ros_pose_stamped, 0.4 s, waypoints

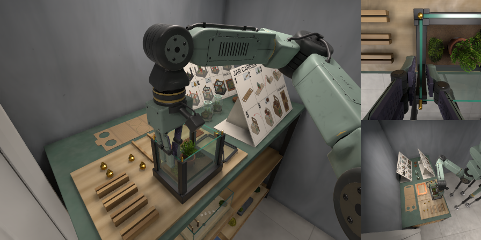R 571 114 147, 0 1 -100, 5 -100 -1, 15. Base. Camera 312 295 444, 66 -53 -53, -63 -77 -1
pose: {position: {x: 0.5713, y: 0.1141, z: 0.1473}, orientation: {x: -1.000, y: -0.025, z: 0.000, w: 0.007}}
gripper: {position: 0.0150}
base: {forward: 0.0000, left: 0.0000, turn_left: 0.000}

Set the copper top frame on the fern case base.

pose: {position: {x: 0.5712, y: 0.1141, z: 0.1555}, orientation: {x: -1.000, y: -0.025, z: 0.000, w: 0.007}}
base: {forward: -0.0001, left: -0.0001, turn_left: 0.000}
